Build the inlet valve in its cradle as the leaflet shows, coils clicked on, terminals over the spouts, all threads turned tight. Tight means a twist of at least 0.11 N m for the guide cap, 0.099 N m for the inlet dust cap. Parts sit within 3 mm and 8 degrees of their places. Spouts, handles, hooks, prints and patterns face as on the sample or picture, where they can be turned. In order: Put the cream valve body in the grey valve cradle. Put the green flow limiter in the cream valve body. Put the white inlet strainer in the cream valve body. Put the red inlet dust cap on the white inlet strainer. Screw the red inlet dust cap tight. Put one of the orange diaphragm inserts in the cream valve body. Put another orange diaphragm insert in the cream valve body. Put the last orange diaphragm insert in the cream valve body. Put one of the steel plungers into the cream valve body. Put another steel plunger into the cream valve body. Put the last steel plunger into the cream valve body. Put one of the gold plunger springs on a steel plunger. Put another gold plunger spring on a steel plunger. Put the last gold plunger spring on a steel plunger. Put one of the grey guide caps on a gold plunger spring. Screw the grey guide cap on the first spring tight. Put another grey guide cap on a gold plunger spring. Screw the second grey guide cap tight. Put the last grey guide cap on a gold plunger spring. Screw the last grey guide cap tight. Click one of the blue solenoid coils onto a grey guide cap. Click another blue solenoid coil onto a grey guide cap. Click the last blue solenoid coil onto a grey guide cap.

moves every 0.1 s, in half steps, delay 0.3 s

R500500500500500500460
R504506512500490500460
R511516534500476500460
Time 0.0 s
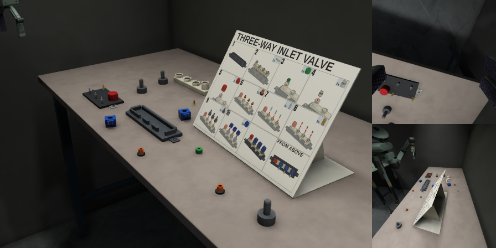C526 R362574567500600500422500563120e282553558

R520530559500460500460
R527542581500444500460
R531548593500436500460e525488512
R531550599502432501461e531488514
R531550598503434499500e537494521
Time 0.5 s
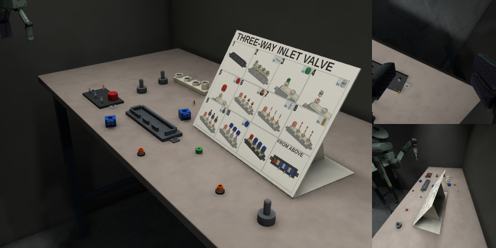C526 R366580578500600499408500539092e285552559

R531552598503432499500e540498524
R530552595503434499500
R532554596503432499500
R532558596503434499500
R531560593503436499500
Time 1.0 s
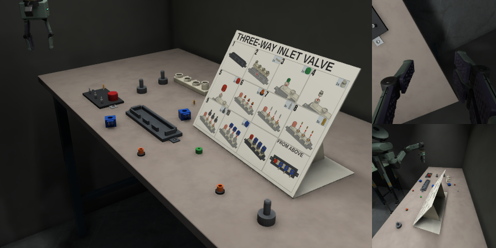C526 R374594604500600499402499479053e295551565

R529562588503438499500
R528562579502444501500
R520554559502460501500
R512542535503476499500
R505524515503488499500
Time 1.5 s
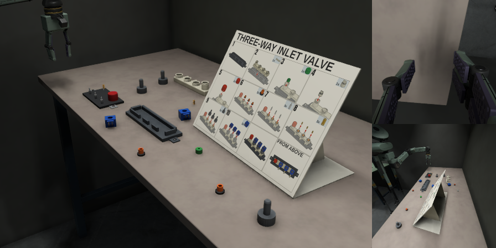C526 R382609628500600499430499429053e310557574

hold
R502502501
hold
hold
B503498498
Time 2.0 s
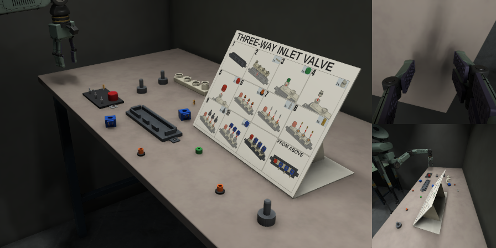C526 R383616633500600500438500421053e313560576

B510493493
B520486486
B530478478
B537472472
B543467468
B548463465
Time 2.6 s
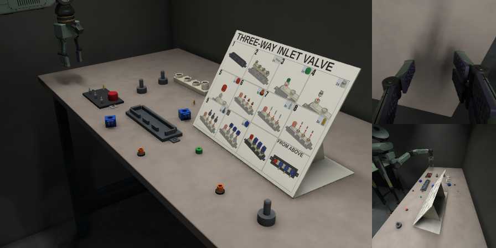C526 R395615632500600500436500423053e327560578

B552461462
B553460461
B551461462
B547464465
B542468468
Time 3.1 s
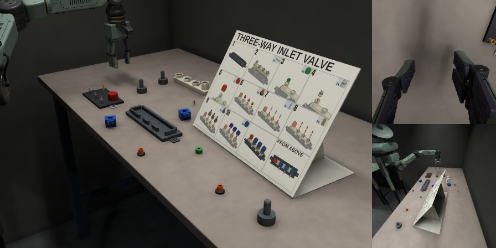C526 R449616624500600500427500432053e376560580

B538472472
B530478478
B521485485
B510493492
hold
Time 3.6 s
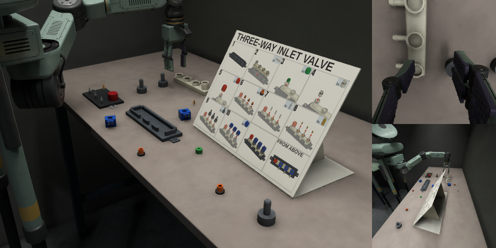C526 R498616611499600500419499441053e417560576

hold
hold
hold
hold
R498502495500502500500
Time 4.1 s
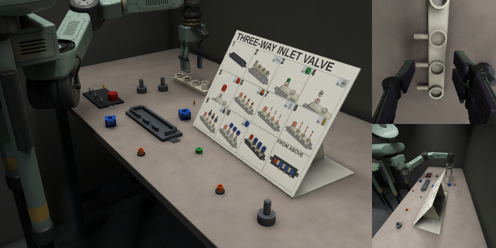C526 R505615608500600500418500443053e421560575

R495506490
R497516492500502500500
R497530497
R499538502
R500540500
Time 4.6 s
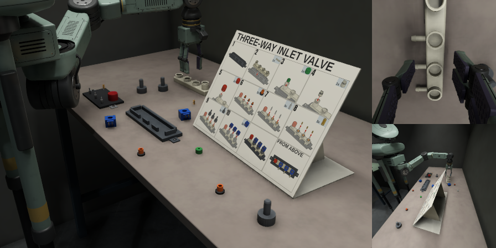C526 R505617607500600500417500444053e420561575

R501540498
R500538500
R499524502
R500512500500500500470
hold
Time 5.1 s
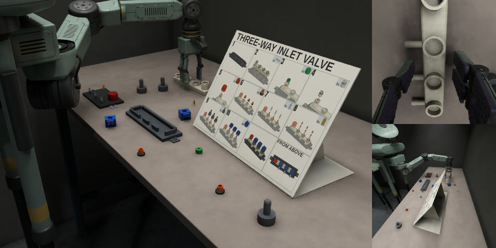C526 R505628607500600500417500444053e419566577

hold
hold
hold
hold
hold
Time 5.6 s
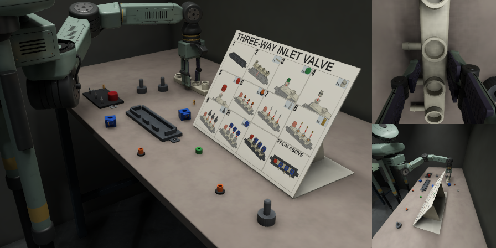C526 R505629607500600500417500444034e419566577

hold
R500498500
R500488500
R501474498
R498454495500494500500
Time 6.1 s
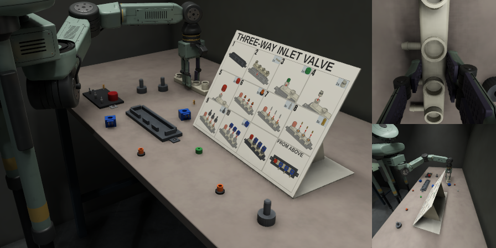C526 R505629607500600500417500444033e419566577

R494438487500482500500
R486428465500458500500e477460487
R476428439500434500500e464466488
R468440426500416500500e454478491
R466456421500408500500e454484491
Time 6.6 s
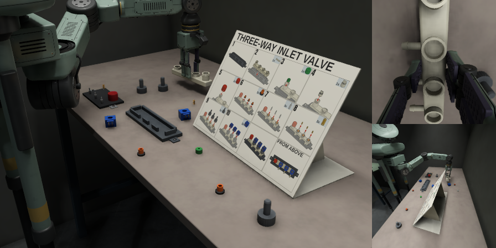C526 R503616603500600500427500432033e417560575

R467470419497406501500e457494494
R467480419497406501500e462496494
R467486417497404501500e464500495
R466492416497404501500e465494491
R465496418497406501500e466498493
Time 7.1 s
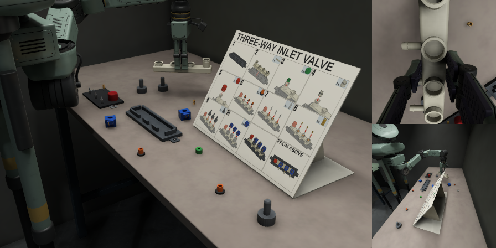C526 R495605582500600501500501400033e405555573

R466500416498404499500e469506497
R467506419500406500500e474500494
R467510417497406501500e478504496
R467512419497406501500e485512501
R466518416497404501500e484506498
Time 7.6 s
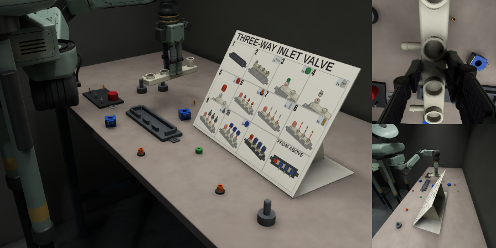C526 R486604560500600501578500437033e396555571

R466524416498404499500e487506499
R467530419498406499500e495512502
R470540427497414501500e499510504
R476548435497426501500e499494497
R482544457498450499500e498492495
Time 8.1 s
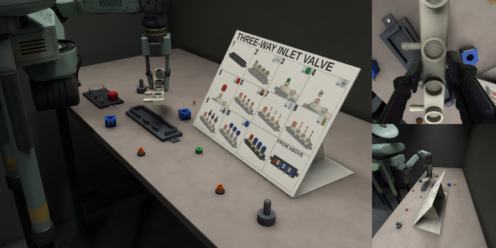C526 R476611536500600501596500526033e393556570

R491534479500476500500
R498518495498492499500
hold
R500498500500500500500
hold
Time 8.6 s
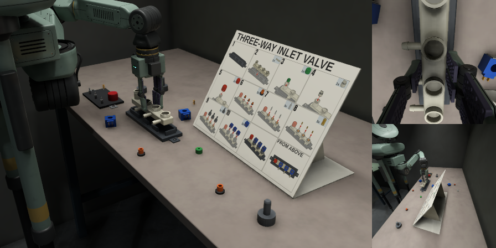C526 R473620529500600500584500555033e393555570

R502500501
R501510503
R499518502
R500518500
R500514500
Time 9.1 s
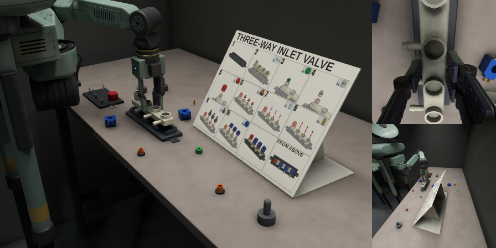C526 R473620529500600500583500555033e393555570

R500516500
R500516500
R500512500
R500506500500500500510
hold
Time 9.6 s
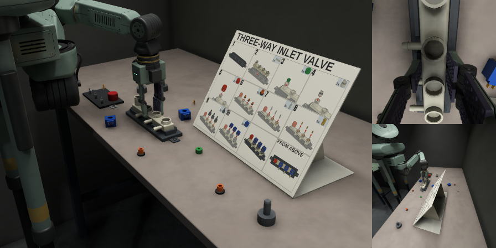C526 R473625529500600500584500555033e393557571

hold
hold
hold
hold
R500476500
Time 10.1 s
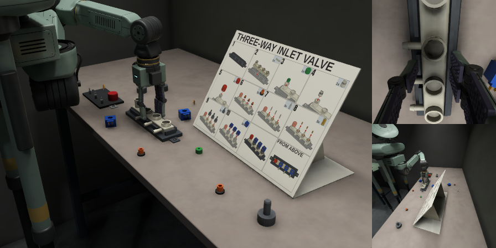C526 R473626529500600500584500555043e393557571

R504454495500504500489
R521450472500528500500
R542462447500556500500
R558478426500576500500e621504520
R565492414500588500500e655540527
R570502407500594500500e670550515
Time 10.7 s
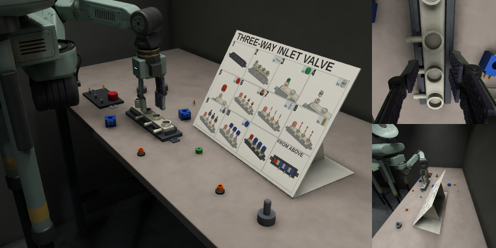C526 R476617525500600500590500543037e401554571

R568508411500592500500e657534492
R569514409500592500500e647524475
R566522412498590499500
R561532418498584499500
R555538429498572499500e593516458
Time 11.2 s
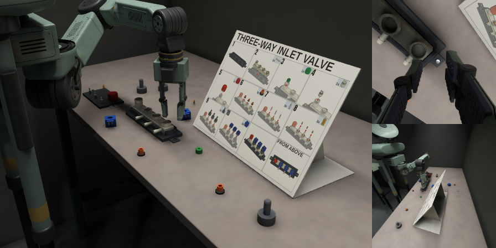C526 R494616502499600501593501463032e443562572

R537538452499548497500e559510469
R517532479499522497500
R505518493499508497500
hold
hold
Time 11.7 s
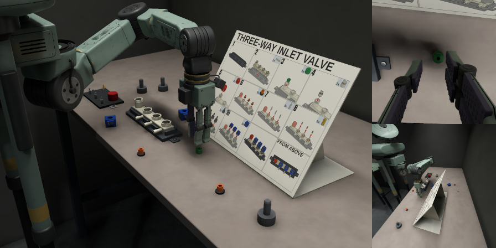C526 R507625484499600501554501416032e464567563

R499500502
hold
hold
R499500502
hold
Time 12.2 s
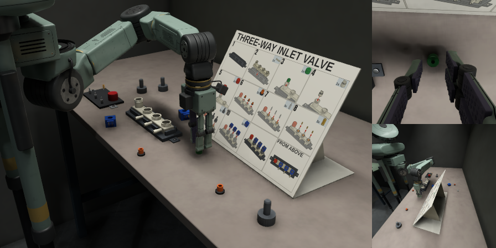C526 R507627484500600500552500415032e464567563

hold
hold
R500514500
R499526502
R499522502
R502508501
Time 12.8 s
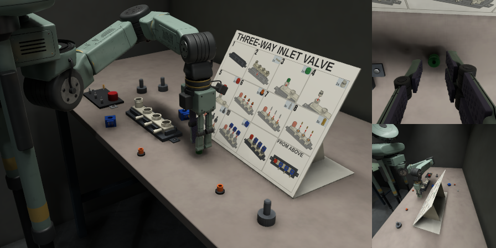C526 R507627484500600500552500415032e464568563

hold
R500502500
R500502500499500502477
R500500500
R500500500500500500500
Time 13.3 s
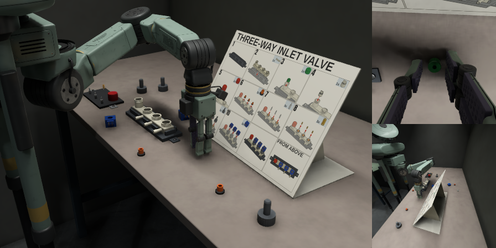C526 R507631484500600500552500415032e464569564

hold
hold
hold
hold
R500500500500500500493
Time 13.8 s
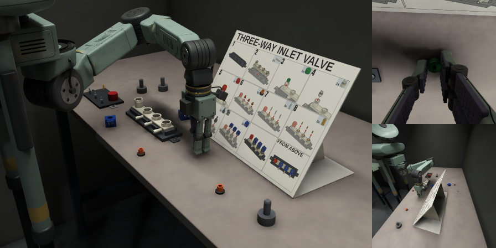C526 R507631484500600500552500415016e464569564

R500498500
R500488500
R497476501
R487464517
R476456536
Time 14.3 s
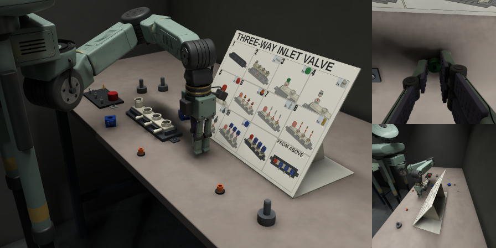C526 R507630484500600500552500415016e464569564

R458454559
R444458575
R436462585e390510546
R434468588e386520540
R435476591e381522532
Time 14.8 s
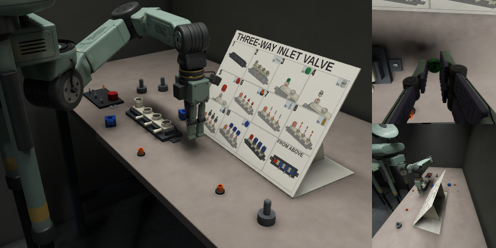C526 R500620494500600500552500415016e448565571

R433478592e362498518
R433480590e354476500
R434484588e357482488
R433488592e359492478
R435494591e371504472
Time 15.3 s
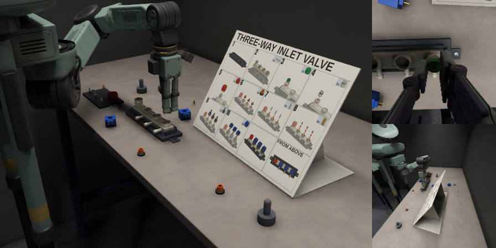C526 R483612517500600500552499415016e413567577

R437500587e381500463
R443510577e400498460
R460518555e433508472
R480520531e468514488
R494514510
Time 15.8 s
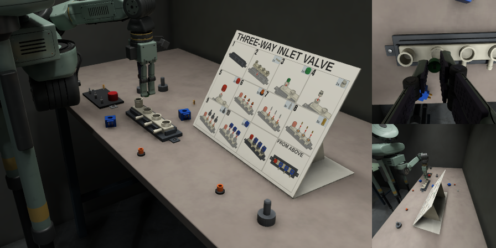C526 R465611541500600500552500415016e379567569

hold
R500500500
hold
hold
R502506501
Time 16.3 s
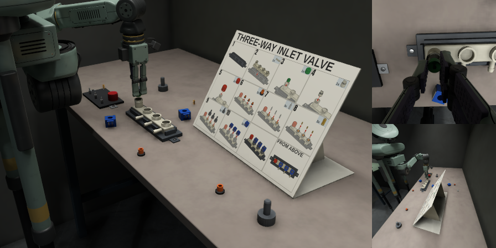C526 R461614546500600500552500415016e375569568

R502512501
R502516501
R500514500
R500510500
R500506500
R500510500
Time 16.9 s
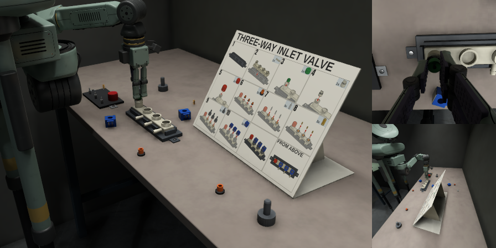C526 R461617547500600500552500415016e375570568

R500512500
hold
hold
R500502500
R500498500500500500510
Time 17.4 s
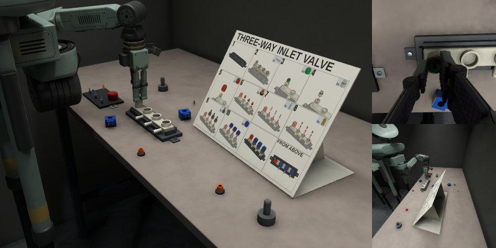C526 R461618547500600500552500415016e375571568

R500498500500500500508
hold
hold
R500498500
R500486500
R504474501500500500492
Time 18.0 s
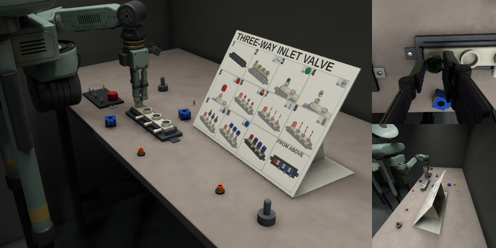C526 R461618547500600500552500415024e375571568

R525472507
R553478514
R578486521500502500500
R593492525
R601496526500504500500
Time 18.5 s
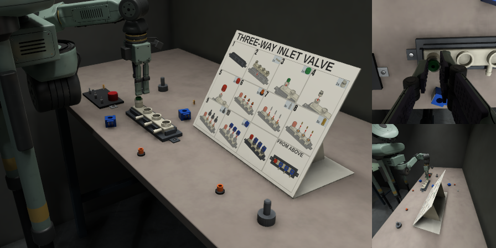C526 R467612548500600500552500415016e381567570

R603498527
R604500529501502498500
R603502528503502499500
R603506528503504499500
R603506528
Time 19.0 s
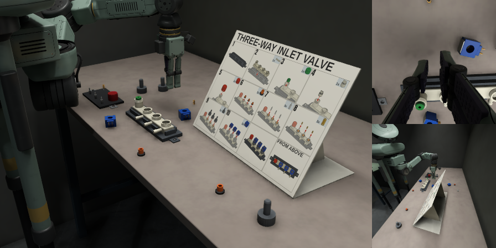C526 R493611555499600499550500413016e407563576

R603508528501502496500e591516498
R603508528501502496500
R601512528501504498500
R603512528
R603514528503502499500
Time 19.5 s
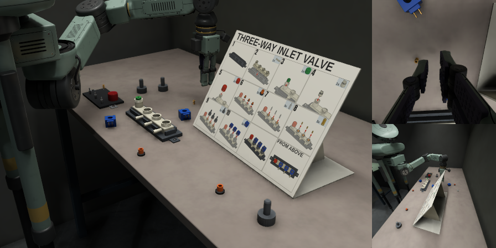C526 R520613563499600500548500412016e432565575

R601516528503504499500
R601520528
R599524527501502498500
R591530526501502496500
R579534524
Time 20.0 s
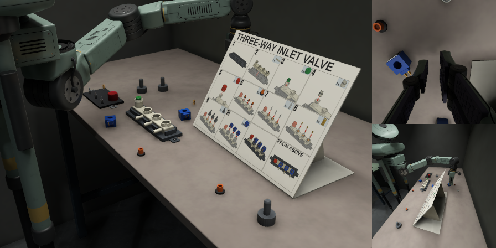C526 R548617570499600500545500411016e459568567

R550532515503502499500
R527528508
R509516505
hold
hold
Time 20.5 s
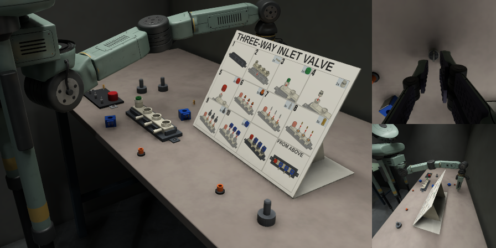C526 R565624574499600500544500410016e478574554

hold
R502514501501498498500
R502528501
R502524501500498500500
R500510500500498500484
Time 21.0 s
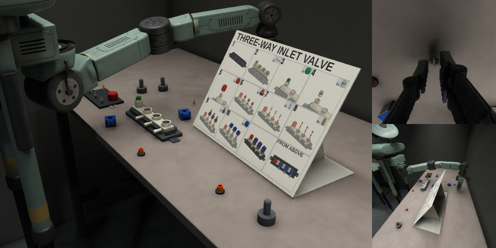C526 R565626575500600500544500410016e477575555

hold
hold
hold
hold
hold
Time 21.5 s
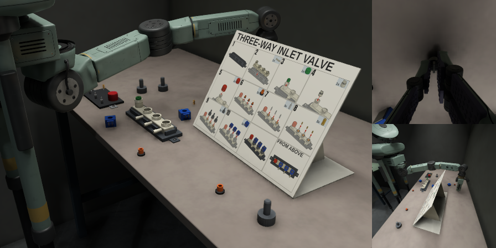C526 R565629575500600501546500411003e477576556

hold
hold
R500498500
R500490500
R498476499
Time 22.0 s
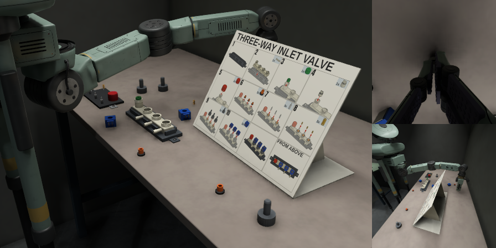C526 R565629575500600501546500411002e477576556

R483464494500492500500
R461456489500482500500
R434454483498470499500
R414458478497460501500
R403466474497454501500
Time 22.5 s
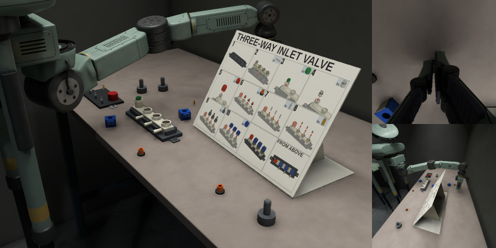C526 R561622574500600501551501414002e472572559

R397468472497452501500
R397474472497452501500
R396476471499452504500
R396478471497452503500
R397480473497452501500
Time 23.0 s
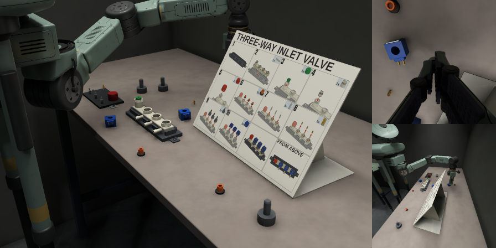C526 R536613567501600501581500441002e446564571

R395482473497450501500e401476507
R396484471497452501500e404478500
R396488471499450502500e403482495
R393488472499450504500e406506500
R395490473497452503500e407512497
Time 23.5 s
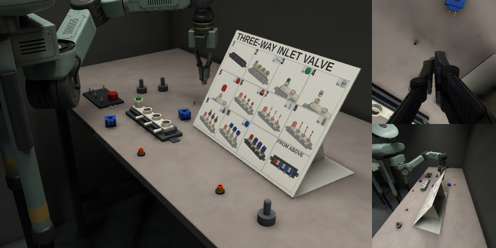C526 R509608559501600501598499481002e419556574

R397494472497452501500e401498484
R394498470499450502500e396488471
R397500472499452502500e398490463
R403508474497452501500
R416516479497460501500
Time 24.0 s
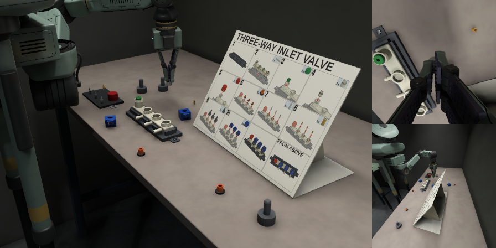C526 R480606552501600501597499526002e393556570

R442522484499472502500
R469522490499486502500
R488514498499494502500
hold
hold
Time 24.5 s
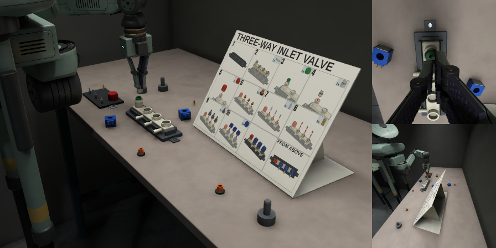C526 R462610546500600501584500554002e373556561

hold
R500506500
R501512498
R501514498
R500514500
R500516500501498498500
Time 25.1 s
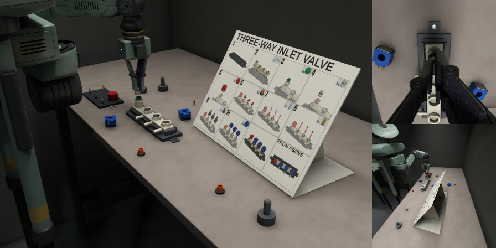C526 R461612546499600500584500555002e373556561

R500518500
R500520500
R500520500
R500524500
R500528500
